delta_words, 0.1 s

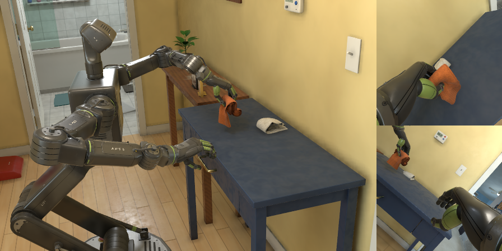R 14 653 1288, 54 77 34, 65 -64 42, 38, tips 15 20 124, 21 73 126, 4 73 125, -13 74 122, -28 76 109. L 126 617 1734, 14 99 0, -99 14 -4, 12, tips 19 -47 120, 20 -75 125, 4 -72 125, -12 -68 122, -27 -70 110. Base. Camera 896, -2 38 93, 100 5 0

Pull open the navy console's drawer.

R right 0 tipaway 0 open 1t500499500m500501500r500500500l500500500 L right 0 close 12t502472482i500524493m501511496r500504499l500500500 B500500500
